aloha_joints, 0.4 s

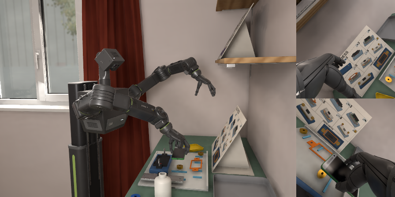R joints 113 38 -122 114 61 -49 77, 528 -91 112, 0 4 -100, 97 26 1, 53, tips 13 10 105, 19 77 107, 5 75 105, -9 36 47, -18 35 43. L joints 139 52 -119 95 96 -70 40, 559 269 344, 0 0 -100, -100 0 0, 81, tips 13 10 103, 18 -89 104, 3 -90 105, -11 -90 102, -24 -88 86. Torso joints 672. Base. Camera 939 -1207 527, -45 88 -13, 89 45 -2
[2.427, 0.907, -2.077, 1.658, 1.677, -1.224, 0.699, 1.00, 0.013, 0.010, 0.103, 0.018, -0.089, 0.104, 0.003, -0.090, 0.105, -0.011, -0.090, 0.102, -0.024, -0.088, 0.086, 1.971, 0.656, -2.137, 1.995, 1.057, -0.847, 1.351, 0.66, 0.013, 0.010, 0.105, 0.019, 0.077, 0.107, 0.005, 0.075, 0.105, -0.009, 0.036, 0.047, -0.018, 0.035, 0.043, 0.672, 0.000, 0.000, 0.000]

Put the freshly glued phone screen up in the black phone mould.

[2.427, 0.906, -2.077, 1.655, 1.677, -1.224, 0.698, 1.00, 0.013, 0.010, 0.103, 0.018, -0.089, 0.104, 0.003, -0.090, 0.105, -0.011, -0.090, 0.102, -0.024, -0.088, 0.086, 1.969, 0.559, -2.103, 2.295, 0.902, -1.093, 1.713, 0.47, 0.012, 0.033, 0.100, 0.019, 0.072, 0.107, 0.005, 0.058, 0.102, -0.009, 0.035, 0.047, -0.018, 0.034, 0.043, 0.672, 0.000, 0.000, 0.000]
